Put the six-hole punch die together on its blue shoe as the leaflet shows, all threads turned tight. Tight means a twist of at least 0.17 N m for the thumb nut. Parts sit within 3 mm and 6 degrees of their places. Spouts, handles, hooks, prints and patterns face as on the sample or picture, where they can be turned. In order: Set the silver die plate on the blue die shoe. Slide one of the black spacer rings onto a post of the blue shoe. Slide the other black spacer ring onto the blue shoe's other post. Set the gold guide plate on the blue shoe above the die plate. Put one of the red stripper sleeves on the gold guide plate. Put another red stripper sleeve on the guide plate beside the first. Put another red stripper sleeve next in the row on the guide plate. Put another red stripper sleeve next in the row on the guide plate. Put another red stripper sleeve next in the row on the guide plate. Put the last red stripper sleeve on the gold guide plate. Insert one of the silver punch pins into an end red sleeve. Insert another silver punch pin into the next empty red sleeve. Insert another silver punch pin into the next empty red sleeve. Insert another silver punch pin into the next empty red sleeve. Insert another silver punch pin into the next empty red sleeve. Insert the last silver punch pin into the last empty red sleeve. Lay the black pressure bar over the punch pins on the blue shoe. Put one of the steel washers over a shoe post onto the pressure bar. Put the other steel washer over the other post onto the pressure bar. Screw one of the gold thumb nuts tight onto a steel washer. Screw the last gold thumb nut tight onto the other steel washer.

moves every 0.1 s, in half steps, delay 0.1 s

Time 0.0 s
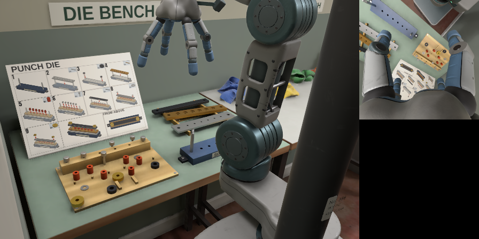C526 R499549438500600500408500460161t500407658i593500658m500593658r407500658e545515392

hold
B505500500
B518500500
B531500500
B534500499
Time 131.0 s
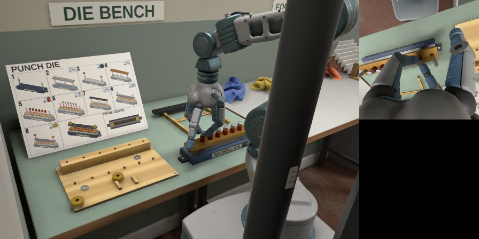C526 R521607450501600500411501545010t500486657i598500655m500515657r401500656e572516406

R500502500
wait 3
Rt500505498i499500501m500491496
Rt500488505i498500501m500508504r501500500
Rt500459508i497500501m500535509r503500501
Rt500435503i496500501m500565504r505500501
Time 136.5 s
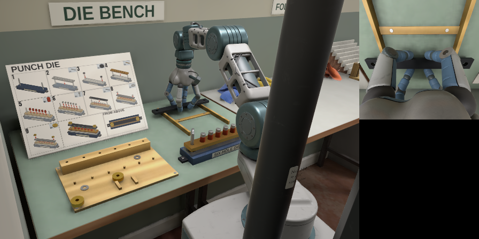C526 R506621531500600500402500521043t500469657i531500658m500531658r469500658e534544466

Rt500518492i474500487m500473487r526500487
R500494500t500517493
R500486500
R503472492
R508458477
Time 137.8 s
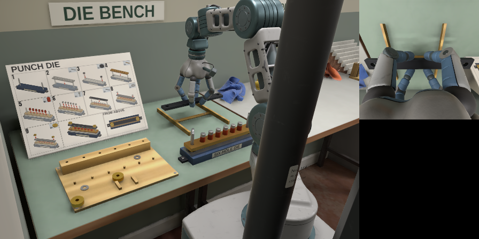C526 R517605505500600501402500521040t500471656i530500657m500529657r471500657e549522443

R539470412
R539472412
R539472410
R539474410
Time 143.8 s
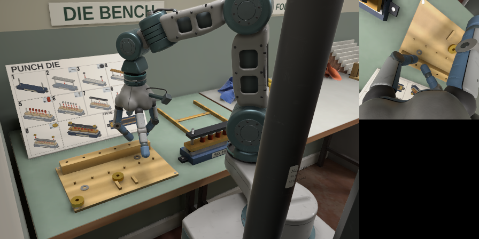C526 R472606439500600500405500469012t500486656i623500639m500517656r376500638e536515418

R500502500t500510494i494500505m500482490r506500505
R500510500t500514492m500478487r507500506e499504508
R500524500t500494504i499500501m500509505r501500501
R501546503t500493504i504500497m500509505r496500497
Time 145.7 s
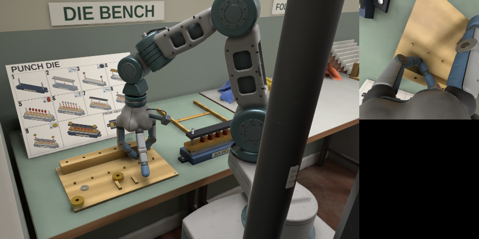C526 R472621440500600500405500469000t500491658i624500638m500510658r376500638e530517421

Rt500503497i498500501m500494496r502500501
Rt500505497i495500505m500492495r506500505
Rt500505497i493500506r507500506
Ri493500505m500493496r507500505
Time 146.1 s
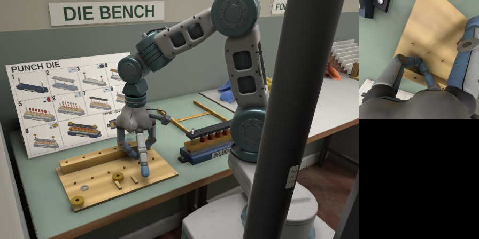C526 R472622440500600500405500469000t500490657i621500641m500510657r380500641e530517421

Ri493500505r507500505
Ri493500505r507500505
Ri493500505r507500505
Ri493500505r507500504
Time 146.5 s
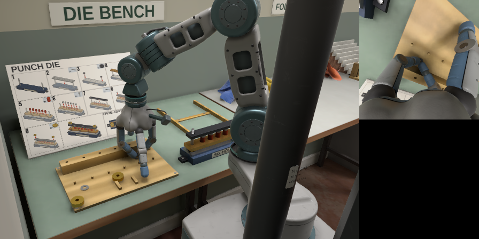C526 R472622440500600500405500469000t500490657i612500648m500510657r388500648e530517421

R501496498i493500504r507500504
R501486498r506500504
R506466500500502500500
R514446503500506500500i497500501
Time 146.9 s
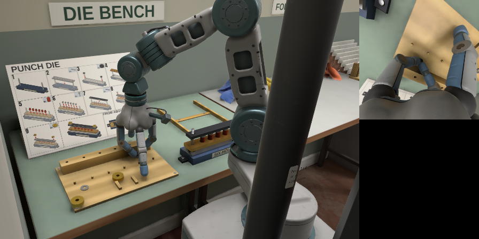C526 R472620439500600500405500469000t500491657i604500652m500510657r396500653e530517420

R542432507500516500500
R575428510500528500500
R604428513498536499500
R616432515498542499500
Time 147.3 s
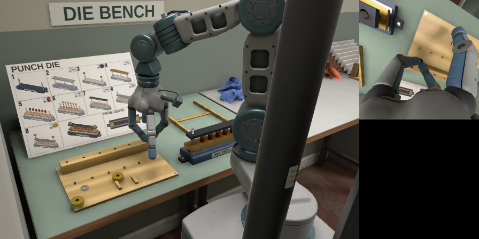C526 R483606441499600501401499483000t500491657i602500653m500510657r397500654e544515417

R618442516499544497500
R616454515501542498500
R591476512499534497500
R561498508499524497500
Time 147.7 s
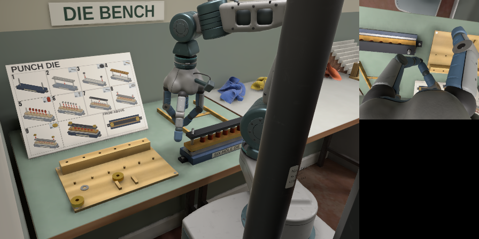C526 R507594444499600501401499513000t500491657i602500653m500510657r397500654e567516410

R532510505499512497500
R512510502
R504506501
hold
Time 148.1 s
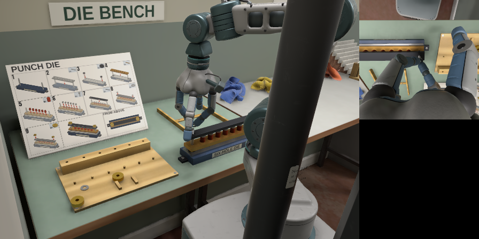C526 R513596445500600500402500521000t500491657i602500653m500510657r397500654e573517407

hold
R498506499
R498510499
R498512499
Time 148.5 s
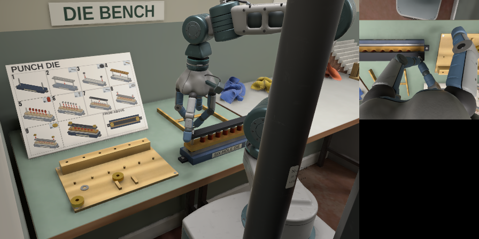C526 R513597445500600500402500521000t500491657i602500653m500510657r397500654e572516407

R500512500
R501512498
R500510500
hold
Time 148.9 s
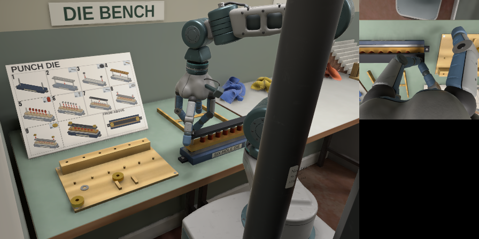C526 R513599445500600500402500521000t500491657i602500653m500510657r397500654e572516407

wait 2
Rt500503498i503500499m500494497r498500499
Rt500498499i509500495m500501498r490500494
Rt500492500i517500489m500507500r486500491
Rt500490501m500510501r487500491
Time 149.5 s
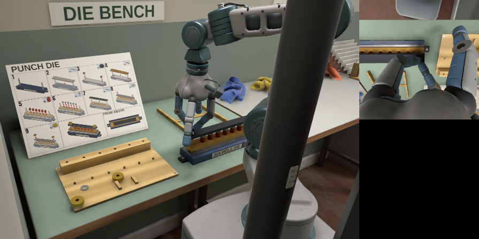C526 R512599445500600500402500521000t500490656i605500652m500509657r394500652e572516407

Ri511500491r491500493
Ri508500493r493500494
Rr494500495
Ri502500499r495500496
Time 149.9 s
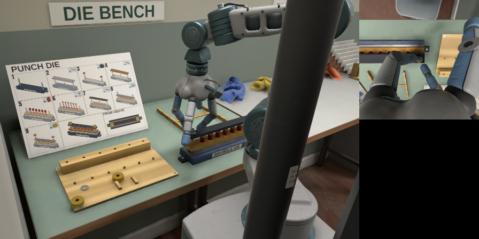C526 R512600445500600500402500521020t500480657i621500640m500519658r381500642e572516407

R500496500i501500500
R500490500i501500500
R495486507
R487486519
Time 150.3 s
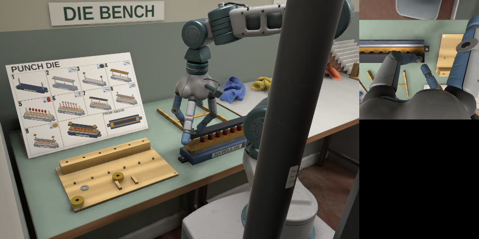C526 R513599445500600500402500521020t500480657i624500638m500519658r376500639e572516407

R476490536
R465496555
R462504558
R470508547
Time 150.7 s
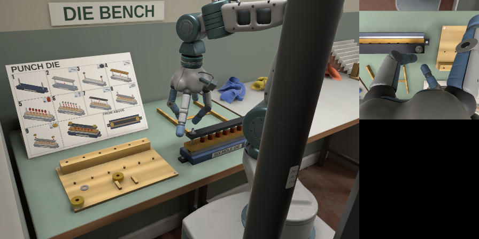C526 R508596452500600500402500521020t500480657i624500638m500519658r376500638e565515411

R481506527
R491504514
R496504505
hold
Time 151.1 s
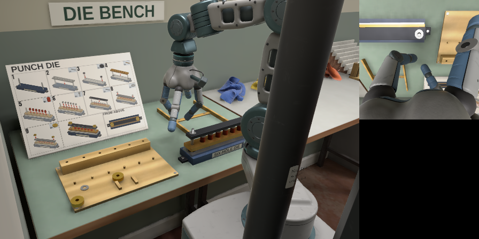C526 R503598459500600500402500521020t500480657i624500638m500519658r376500638e558514415

hold
hold
R502502490500490500500
R507504481501474498500
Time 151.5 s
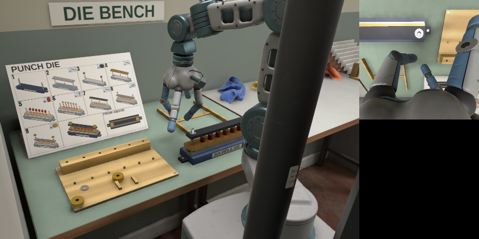C526 R503598459500600500402500521020t500480657i624500638m500519658r376500638e558514415

R519508466499446496500
R530512458500422494500
R538510465500416494500
R539506480502422494500
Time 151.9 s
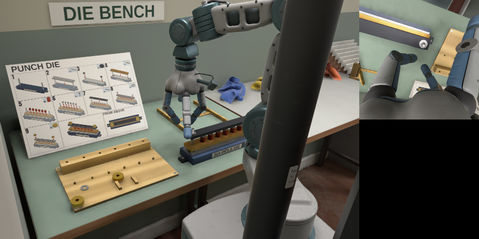C526 R507600453502600501401502485020t500480657i624500638m500519658r376500638e563515413

R530504494501446496500
R515502499501472498500
R506502500498490499500
R502504501
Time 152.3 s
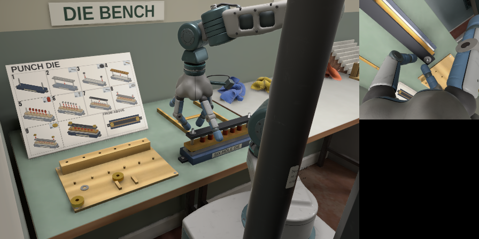C526 R513601450504600503415505447020t500480657i624500638m500519658r376500638e569515411

R500504500500500500500
hold
hold
hold
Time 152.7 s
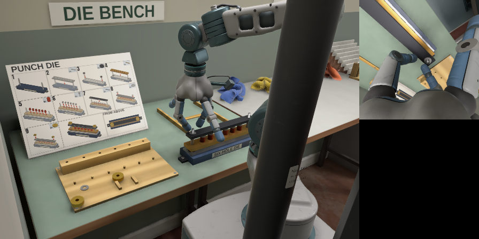C526 R513601450504600503416505446020t500480657i624500638m500519658r376500638e568515411

R500500500500494500500
R500500500500488500500
R500500500500488500500
R500500500500492500500
